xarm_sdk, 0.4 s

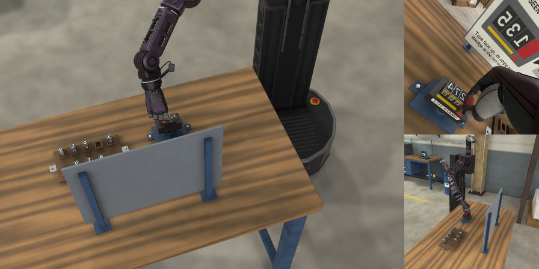R 415 -607 89, 1 -2 -100, 99 13 1, 7, tips 13 26 104, 13 53 105, 6 38 52, -8 36 47, -18 35 43. Base. Camera 1459 -648 1461, -57 9 -82, 18 98 -1
arm.set_servo_cartesian([415.1, -607.1, 89.3, 179.6, 1.1, 97.7])
arm.set_gripper_position(78)
arm.move_thumb(12.6, 25.5, 104.2)
arm.move_index(12.7, 53.0, 105.4)
arm.move_middle(5.6, 37.9, 52.4)
arm.move_ring(-8.1, 35.7, 46.6)
arm.move_little(-18.3, 34.9, 42.7)
base.move(0.0, 0.0, 0.0)

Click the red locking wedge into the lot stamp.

arm.set_servo_cartesian([415.7, -607.2, 81.0, 179.4, 0.8, 97.7])
arm.set_gripper_position(0)
arm.move_thumb(13.8, 38.9, 100.2)
arm.move_index(14.6, 40.1, 101.3)
arm.move_middle(5.5, 38.0, 52.3)
arm.move_ring(-8.2, 35.0, 47.2)
arm.move_little(-18.0, 34.9, 42.7)
